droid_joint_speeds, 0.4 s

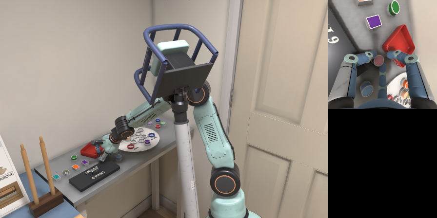R joints -47 6 111 -55 23 120, 450 371 29, 55 30 -78, 76 -57 32, 28, tips 0 -23 147, 18 11 146, -20 12 146. Torso joints 16. Base. Camera -656 670 787, 78 -46 -42, -51 -86 0

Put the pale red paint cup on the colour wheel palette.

[0.02, -0.14, -0.05, 0.29, 0.11, -0.29, 0.91, 0.000, 0.000, 0.000, 0.000, 0.000, 0.000, 0.000, 0.000, 0.000, 0.000, 0.000, 0.000, 0.000]
